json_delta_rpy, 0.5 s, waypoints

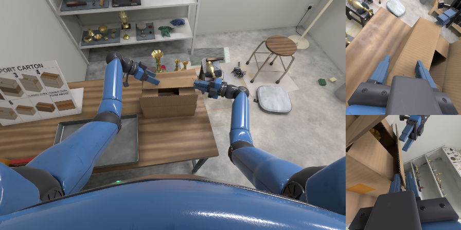R 627 -125 150, 38 91 -14, 32 1 95, 15. L 667 96 149, 10 -74 -67, -89 -36 27, 62. Base. Head 0 62. Camera 95 0 806, 47 0 -88, 0 -100 0

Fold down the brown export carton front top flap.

{"right": {"position": {"x": -30.9, "y": -20.5, "z": 49.3}, "rotation": {"roll": -3.2, "pitch": 7.7, "yaw": -1.8}, "grip": 0.00}, "left": {"position": {"x": -3.7, "y": -0.2, "z": -17.7}, "rotation": {"roll": 0.4, "pitch": -0.1, "yaw": -0.2}}}
